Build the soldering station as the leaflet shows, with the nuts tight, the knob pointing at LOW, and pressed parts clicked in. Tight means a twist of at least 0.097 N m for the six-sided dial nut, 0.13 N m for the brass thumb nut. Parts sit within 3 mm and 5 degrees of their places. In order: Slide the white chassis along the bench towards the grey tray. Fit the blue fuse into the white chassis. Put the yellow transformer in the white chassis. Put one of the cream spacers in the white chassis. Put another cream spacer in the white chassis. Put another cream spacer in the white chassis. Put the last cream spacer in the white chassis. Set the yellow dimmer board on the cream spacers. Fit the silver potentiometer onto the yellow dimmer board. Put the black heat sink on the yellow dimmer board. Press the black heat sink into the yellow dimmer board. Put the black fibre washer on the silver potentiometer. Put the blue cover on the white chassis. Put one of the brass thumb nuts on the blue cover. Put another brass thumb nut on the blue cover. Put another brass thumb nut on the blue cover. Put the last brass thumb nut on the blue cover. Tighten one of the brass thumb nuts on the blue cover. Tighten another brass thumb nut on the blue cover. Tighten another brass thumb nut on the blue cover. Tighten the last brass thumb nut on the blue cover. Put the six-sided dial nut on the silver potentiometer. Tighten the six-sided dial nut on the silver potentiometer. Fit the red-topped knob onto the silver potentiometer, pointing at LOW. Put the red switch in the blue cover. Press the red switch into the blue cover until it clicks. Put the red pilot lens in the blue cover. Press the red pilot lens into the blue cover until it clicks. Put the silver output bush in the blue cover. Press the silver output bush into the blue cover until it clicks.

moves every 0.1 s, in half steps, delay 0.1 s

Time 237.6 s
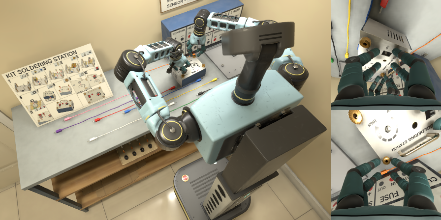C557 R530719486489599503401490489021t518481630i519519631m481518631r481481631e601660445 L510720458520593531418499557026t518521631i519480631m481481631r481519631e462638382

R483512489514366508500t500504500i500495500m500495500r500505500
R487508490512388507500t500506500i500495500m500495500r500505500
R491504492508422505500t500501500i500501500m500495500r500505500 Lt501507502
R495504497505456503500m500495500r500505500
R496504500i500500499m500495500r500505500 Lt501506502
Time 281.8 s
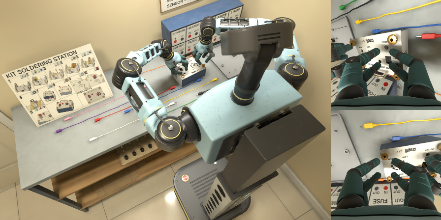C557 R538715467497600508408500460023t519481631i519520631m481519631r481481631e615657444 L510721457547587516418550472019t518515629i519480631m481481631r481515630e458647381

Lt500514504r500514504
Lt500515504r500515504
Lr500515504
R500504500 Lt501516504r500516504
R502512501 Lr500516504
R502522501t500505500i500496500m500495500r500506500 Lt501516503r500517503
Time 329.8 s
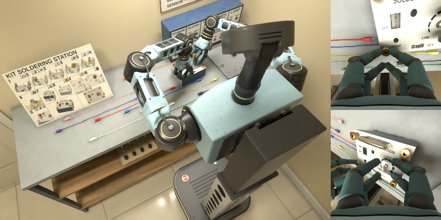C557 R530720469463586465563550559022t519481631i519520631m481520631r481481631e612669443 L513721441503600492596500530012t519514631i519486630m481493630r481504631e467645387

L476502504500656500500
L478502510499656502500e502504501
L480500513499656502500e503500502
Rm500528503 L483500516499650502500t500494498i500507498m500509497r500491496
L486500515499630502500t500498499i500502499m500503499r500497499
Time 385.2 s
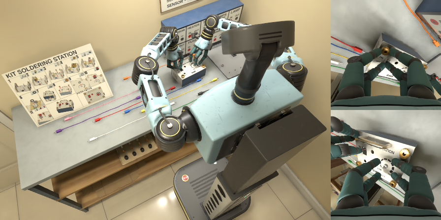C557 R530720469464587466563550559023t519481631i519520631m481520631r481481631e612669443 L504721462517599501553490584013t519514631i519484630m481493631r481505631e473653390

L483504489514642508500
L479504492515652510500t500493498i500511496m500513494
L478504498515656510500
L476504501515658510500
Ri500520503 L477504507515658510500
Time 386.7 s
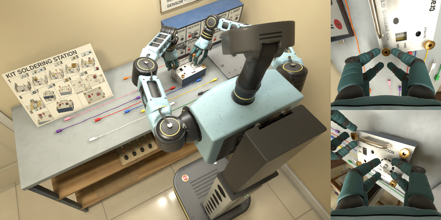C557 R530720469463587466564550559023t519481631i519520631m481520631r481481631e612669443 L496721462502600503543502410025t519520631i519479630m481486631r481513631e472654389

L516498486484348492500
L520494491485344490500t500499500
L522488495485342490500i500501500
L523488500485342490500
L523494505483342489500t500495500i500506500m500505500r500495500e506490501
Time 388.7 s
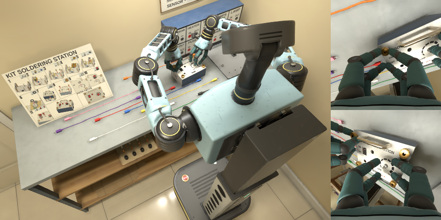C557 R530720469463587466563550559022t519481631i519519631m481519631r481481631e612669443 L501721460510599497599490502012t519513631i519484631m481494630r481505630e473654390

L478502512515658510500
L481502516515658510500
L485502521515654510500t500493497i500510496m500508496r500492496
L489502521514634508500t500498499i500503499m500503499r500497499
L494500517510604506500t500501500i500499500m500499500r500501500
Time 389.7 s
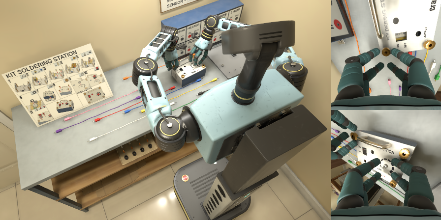C557 R530720469463587466564550559022t519481631i519519631m481519631r481481631e612669443 L496721462502600503542502409024t518519631i519479631m481487630r481513631e472654389

L516500486485348490500
L520494491485344490500r500502500
L522488495485342490500
L523488500482342491500
L523494505483342489500t500495500i500505500m500505500r500495500
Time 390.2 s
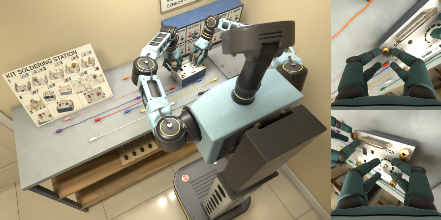C557 R530720469463587466564550559022t519481631i519519631m481520631r481481631e612669443 L500720460509600498599491491022t518519631i519482631m481482631r481519631e472653389

L521502508483342489500e504494500
L518510513485344490500t500495500m500506500r500495500
Rm500528504 L515510514486366492500t500495500i500499500m500505500r500495500
L510506514490392494500t500497500m500505500r500495500
L506504509493432496500t500500499m500506500r500495500
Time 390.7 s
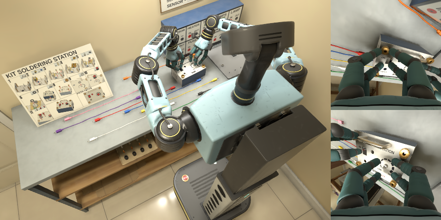C557 R530720469463587466564550559023t519481631i519520631m481520631r481481631e612669443 L504720461516599501559489580015t518514631i519483631m481488631r481512631e473652390

L501504506t500501500m500506500r500495500
Rm500528503 L499504502498484499500m500505500r500495500
L499502502498494499500t500499499i500502499m500502499r500499499
Lt500495498i500507498m500506497r500495497
Lt500492497i500512496m500510494r500490495
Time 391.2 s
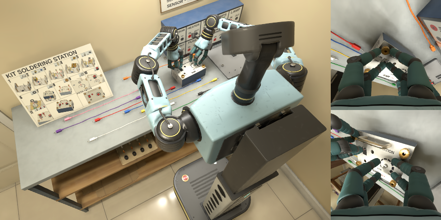C557 R530720469464587466563550559022t519481631i519519632m481519632r481481631e612669443 L505720462517598503539491592016t518515631i519483631m481494631r481508631e473652389

Lt500491496i500513495m500512493r500488494
Ri500520502m500528502 Lm500511494
L499502502500504500500t500491497
L497502498502524501500
L493504496505552503500
L489504491508590505500t500493498i500510497m500509496r500491496
Rm500528502 L484504488512622507500t500496499i500506498m500505498r500495498
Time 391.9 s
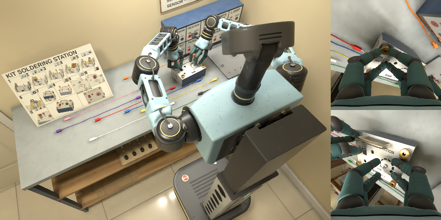C557 R530720469463587466563550559022t519481631i519520631m481519631r481481631e612669443 L505721462517598501548490587013t518513631i519485630m481495630r481507630e473652390

L480504490514644508500t500495498i500507497m500506497r500493497
L476504492515654510500t500494498i500509497m500508497r500492497
L475506499515658510500t500492497i500510497m500509496r500491496
L475506503515658510500i500511496m500511495r500489495
L476504509515658510500t501491497i500512496
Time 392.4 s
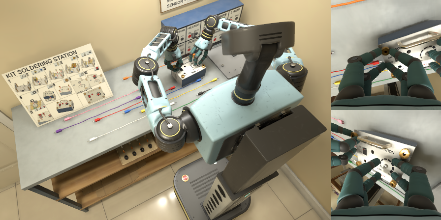C557 R530720469463587466563550559023t519481631i519520631m481520631r481481631e612669443 L501721459511599497599490513013t518514631i519485631m481495630r481507630e473654389

L478504512515658510500
L482504517515658510500
L485504521515656510500t500493497i500508497m500508496r500492496e501498503
Ri500519503 L490502520514636508500t500498499i500503499m500503499r500497499
L494502517510604506500t500501500i500499500m500499500r500501500
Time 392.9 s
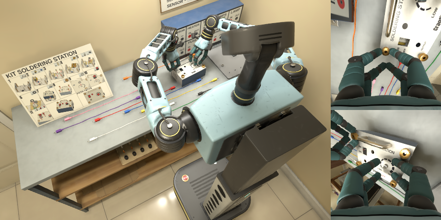C557 R530720469463587466563550559023t519481631i519520631m481520631r481481631e612669443 L497722461503600501558499418013t519514631i519485631m481495630r481507630e472654389

L498502511504546505500t500503500i500497500m500497500r500503500
Rm500527503 L502500501497486501500t500505500i500495500m500495500r500505500
L507500493493426496500t500506500i500494500m500489500r500509500
L508500486488384493500t500504500i500498500m500489500r500509500
Ri500519503m500527503 L514500485486358492500t500499500i500501500
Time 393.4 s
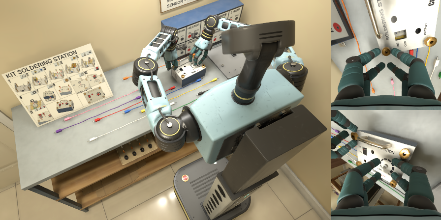C557 R530720469463587466563550559023t519481631i519520631m481520631r481481631e612668443 L496721463502600503535502406023t519519631i519480631m481489631r481512631e473654389

L516498486485348490500t500498500m500496500
L520492491485344490500
L522488495484342492500
L523488500482342491500
Re498510499 L523494505483342489500t500495500i500505500m500504500r500496500e503490502
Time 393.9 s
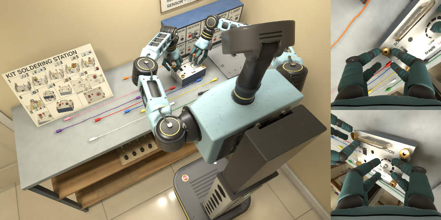C557 R530720469463587466563550559023t519481631i519520631m481520631r481481631e612668443 L499720460508600498598492480022t519519631i519481631m481482631r481518631e472653389

L521502508485342490500
Ri500518504 L519510512485346490500t500495500m500504500
L515510514486366492500t500495500i500499500m500504500r500496500
Rm500526503 L510508514488392493500t500495500i500499500m500504500r500496500
L505506510493430496500t500501500m500504500
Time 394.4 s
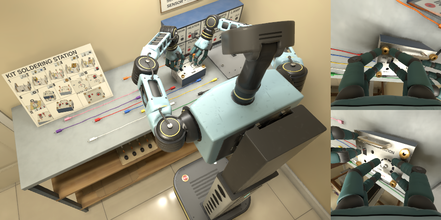C557 R530720469463587466564550559023t519481631i519520631m481520631r481481631e612668443 L504720461516599500565489575014t519514631i519484631m481486631r481514631e473652390

L501504506497466498500m500504501r500496501
Ri500519503m500527503 L496504500500508500500m500504500r500496500
L493502496503546502500m500505500r500496500
L489504491508588505500m500505500r500495500
L487504487512622507500m500504500r500495500
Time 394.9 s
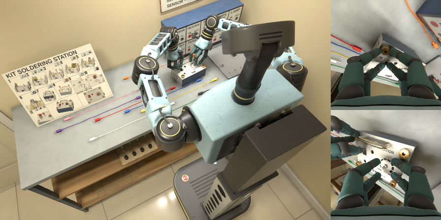C557 R530720469463587466564550559022t519481631i519519631m481519631r481481631e612669443 L504721462517598501548490587017t519515631i519482631m481492631r481509631e473652390

L483504489514644508500t500496499i500505498m500503498r500497498
L479504492515652510500t500492497i500511496m500509495r500492495
Ri500520503 L479504496515656510500t500490496i500515495m500513493r500488493
Rm500528503 L477504500515658510500
L477504507515658510500i500513495
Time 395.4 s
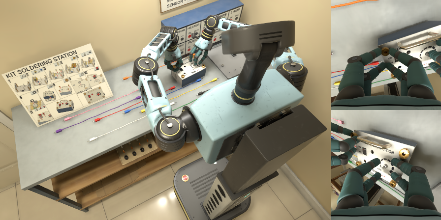C557 R530720469463587466564550559022t519481631i519519631m481519631r481481631e612668443 L501721460511599498599490513013t519513631i519485631m481495630r481506630e473654389

L478504510515658510500r500489495
L481504516515658510500
L484502518514654511500t500494498i500510497m500509496r500491497
L488502519513634510500t500498499i500503499m500503499r500497499
L492502516509604508500t500501500i500499500m500499500r500501500
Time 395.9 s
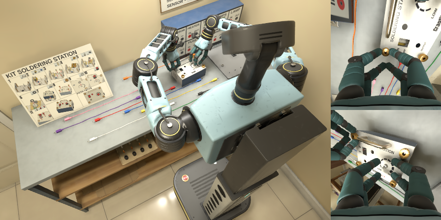C557 R530720469463587466563550559022t519481631i519519631m481519631r481481631e612668443 L497722461503600501558499418012t519513631i519485631m481495630r481506630e472654389

L496502510503546502500t500503500i500497500m500497500r500503500
L500500500498486499500t500505500i500495500m500495500r500505500e502494501
L504500490493426496500t500505500i500494500m500489500r500510500
L508500486488384493500i500499500
L512500484486358492500t500500501
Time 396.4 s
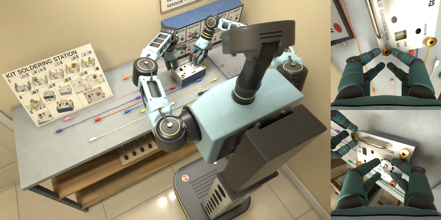C557 R530720469463587466564550559022t519481631i519519631m481519631r481481631e612668443 L496721463502600503535502406023t519519631i519480631m481489631r481512631e472654389

L516500486485346490500t500499500m500496500r500503500
L518494490485344490500r500502500
L522488495485342490500
Rm500528503e498512499 L522488499485342490500e503488502
L523492505483342489500t500495500i500505500m500505500r500496500
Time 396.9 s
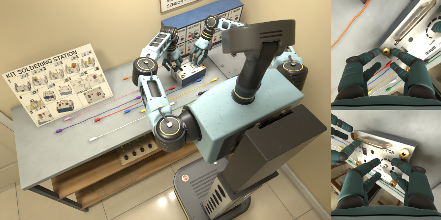C557 R530720469463587466564550559022t519481631i519519631m481519631r481481631e612668443 L499721460508600498598492480022t519519631i519481631m481481631r481518631e472654389

L521502508483342489500
L518508513485346490500i500505500r500496500
L515510514486366492500t500495500i500499500m500505500r500496500
L511508512488392493500t499500500i500499500m500505500r500496500
Ri500520503 L506506509492430495500t500501500m500505500r500496500
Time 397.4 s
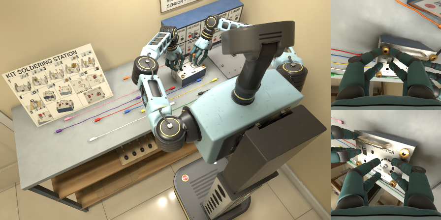C557 R530720469463587466564550559022t519481631i519519631m481519631r481481631e612668443 L504720461516599500565489575015t519514631i519484631m481486631r481514631e473652390

Ri500520503 Lm500505500r500496500
Ri500520503 Lm500505500r500496500
Ri500520502 Lm500505500r500496500
Lr500496500
Lr500495500
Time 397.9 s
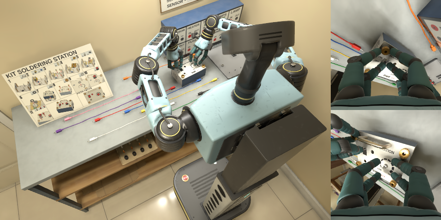C557 R530720469463587466563550559022t519481631i519519631m481519631r481481631e612668443 L505721462518598502539491592017t519516631i519483631m481494631r481509631e473653390

Lt500496499i500506498m500505498r500496498
Lt500493497i500511496m500510495r500492495
L500500500502504501500t500491497i500514495m500513493r500488494
L498502499503524502500t500492497
L496502495505552503500t500492497m500512494
L492502490508590505500
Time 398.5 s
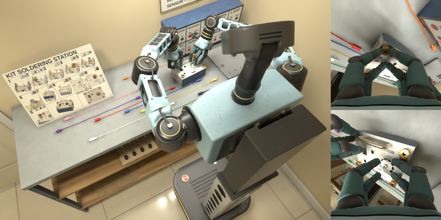C557 R530720469464587465563550559023t519481631i519520631m481519631r481481631e612668443 L504721462517598502542491590013t519514631i519485631m481495631r481507631e473653389

Ri500520503 L487502490512622507500
L483502489515642510500
L479504492515652510500
L478504498515656510500
Rm500528502 L477504502515658510500
